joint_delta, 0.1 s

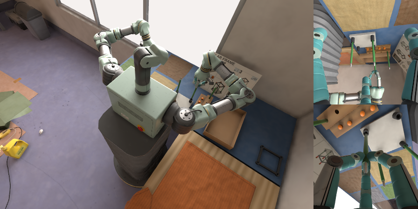R joints 87 35 -77 112 -133 126 89, 455 -141 1030, 0 0 -100, -54 84 0, 5, tips 0 -11 146, 10 6 146, -8 5 146. L joints 73 59 -63 103 -101 103 31, 453 231 1041, -10 -54 -84, 93 26 -27, 142, tips 0 82 147, 71 -41 147, -71 -41 147. Torso joints 403. Base. Camera -314 -267 1875, 47 26 -85, 58 -81 7

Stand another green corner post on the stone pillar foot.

R497501500502499498501519t500523485i470483475m529482475 B500500500
